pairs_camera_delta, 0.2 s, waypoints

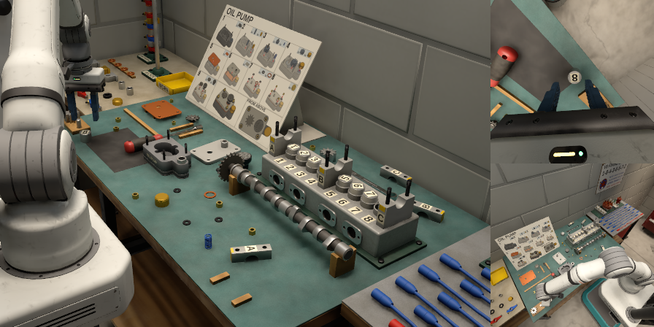R -406 -122 1527, -1 88 48, -100 -3 4, 44. Base. Camera 709, 1 -88 -48

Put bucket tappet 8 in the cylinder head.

position x=-3 y=+17 z=+9 | base forward=+0 left=+0 turn_left=+0.0
